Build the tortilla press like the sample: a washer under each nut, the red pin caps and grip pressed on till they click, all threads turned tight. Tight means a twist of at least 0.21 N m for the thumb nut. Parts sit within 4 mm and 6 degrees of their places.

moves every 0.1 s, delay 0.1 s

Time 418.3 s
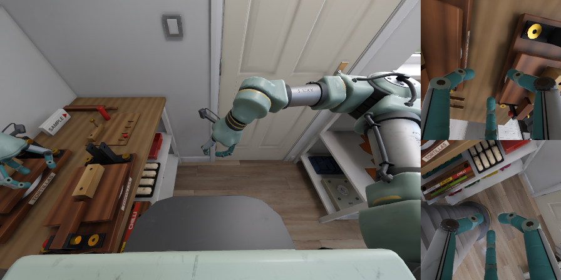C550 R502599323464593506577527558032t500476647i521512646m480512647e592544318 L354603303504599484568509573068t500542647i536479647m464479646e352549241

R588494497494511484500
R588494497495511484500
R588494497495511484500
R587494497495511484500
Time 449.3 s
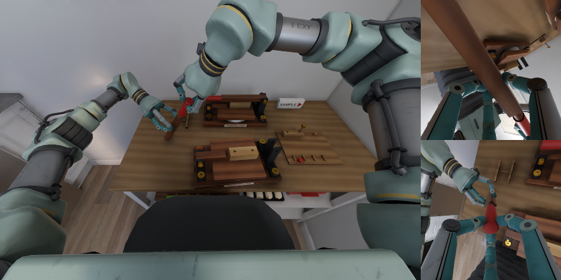C551 R479565343455584530582552478020t500482644i516509644m484509644e575524320 L458602355572554456553498585021t500530646i505489642m493489642e399570312

hold
R499502500
hold
hold
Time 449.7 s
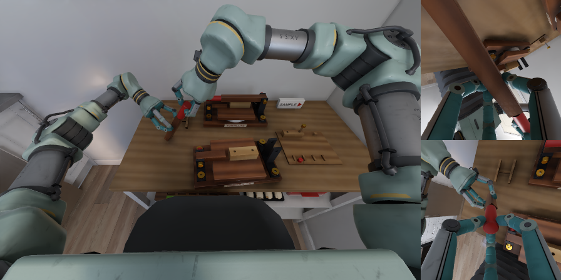C551 R477569345455584530582552478020t500482644i516509644m484509644e574526321 L458602355572554456553498585021t500530646i505489642m493489642e399570312

R500501499
R499503500
R498505501t500523487i472483479m529484479
R497507501t500526484i468481475m532482474
R496510502t500529481i465480470m535480469 Li493531485
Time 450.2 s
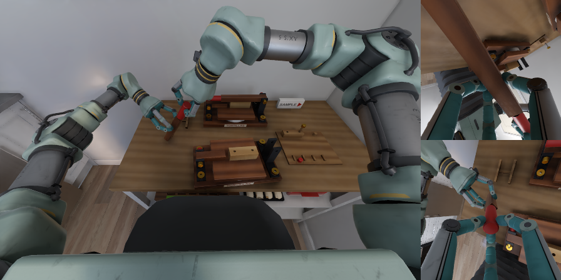C551 R477569345455584530582552478020t500482644i516509644m485509644e573527322 L457602355572554456553498585021t500530646i505489642m493489642e399570312

R495511502t500530480i464479468m536479468
R495513503
R494513503m536479468
R494514504
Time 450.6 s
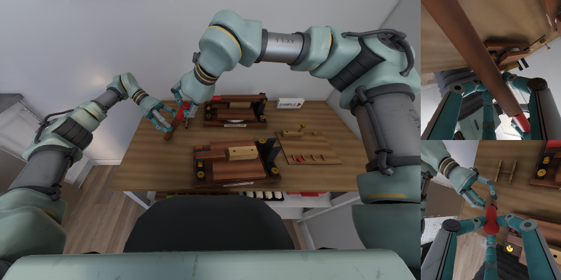C550 R476570346454584530582553478019t500483644i516510643m485509643e572527323 L457602356572555457553498585021t500530646i505489642m494489642e398570312

R493515504
R493515504
R493515504
R493515504
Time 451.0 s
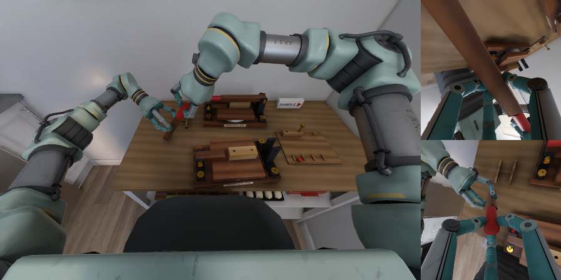C550 R475570346454584530582553478019t500483643i516510643m485510643e572528323 L456602356572555457552498585021t500531646i506489642m494489641e398570313

Lt500458476i474522471m524521473
hold
hold
R499502501500500500500 Li475523472
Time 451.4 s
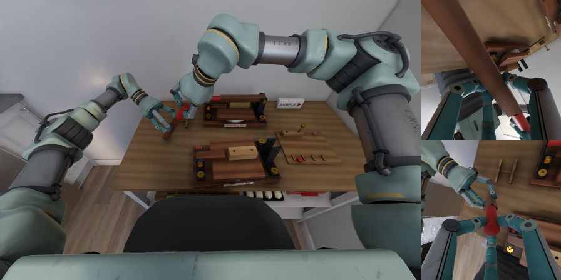C550 R475571346455584530582553478019t500484643i515511643m485510643e571528323 L456603357572555457552498585021t500530646i505489641m495488640e398570313

R499504501 Lm523522475
R500502501
R501500499t500522487i471482479m530482478
Rt500508497i489493495m511493495
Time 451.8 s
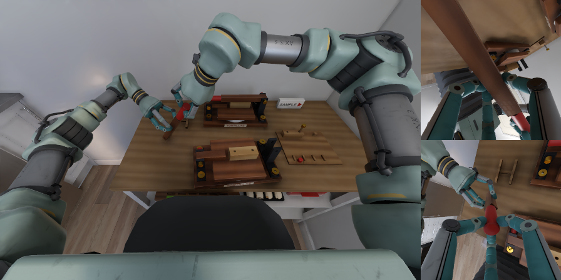C551 R476571346454584530582553478019t500483643i515511643m485510643e573528322 L456602356572555457552498585021t500530646i505488641m495488641e399570312

R501500499t500499500i500500501m500500501 L505495495
Rt500498500i501501500m499501500
Rt500498500i502501500m499501500
L503496497500501499500
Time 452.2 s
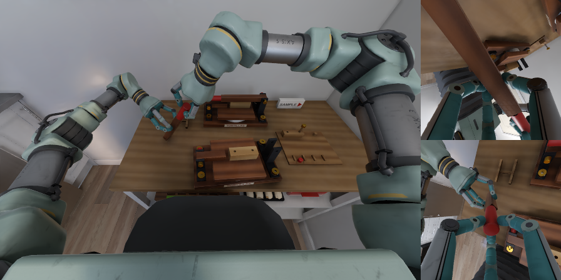C551 R476570345454584530582553478024t500481644i517512644m482511645e573528322 L457602355572554456553498585021t500529646i505488641m495488641e399570312

hold
Rt500500499m501500499
R502497498
R507487495
R512476491
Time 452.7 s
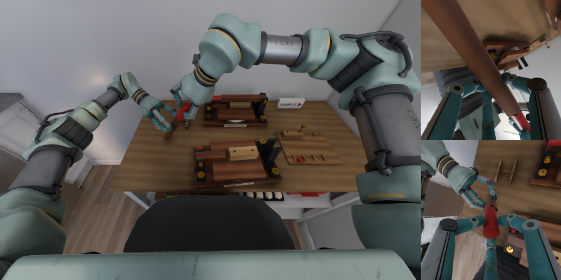C551 R476571345455584530582552478026t500480643i518512644m481512644e573528322 L457602355572554456553498585021t500529646i504488641m495488641e399570312

R516468489500500500500
R517468488m502499499
R513475491m501499500
Rt500496502i503501501m497501501
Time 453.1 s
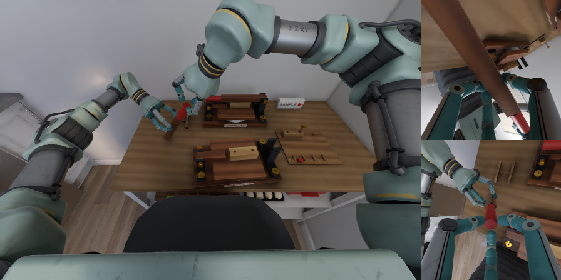C551 R480563343455584530582553478026t500480643i518512644m482512644e576523320 L457602355572554456553498585021t500529646i505488641m495488641e399570312

Rt500494503i505501502m495502502
Rt500494503m495502502
Rt500496502i504501502m496501502
Rm497501501
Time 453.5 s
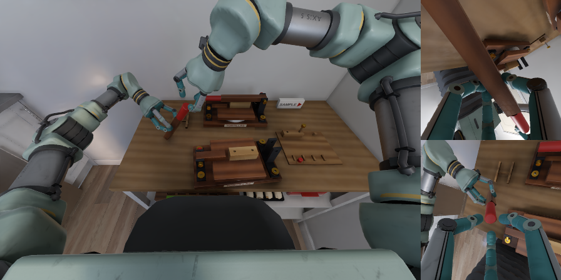C551 R481560342455584530582552478034t500475645i522513646m479513645e577521319 L457602355572554456553498585021t500529646i505488641m495488641e399570312

R504499497499501499500t500498501 L501496497
R517499494497502497500 L501487497501500500500
R534498490494504495500 L501478496503502500500
R555498486491506493500 L500475492510507501500
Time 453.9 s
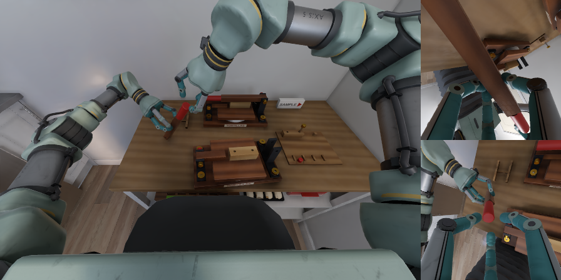C551 R484560341456585529583551476039t500472647i524514647m476514646e578521318 L457600355572554456553498585021t500529646i505488641m495488641e399570312

R570497481489508491500 L500479486518512502500
R579498479487509489500 L499484482524516502500
R581498477487510488500 L498487480527519503500
R576498479487509488500 L497489479528521503500
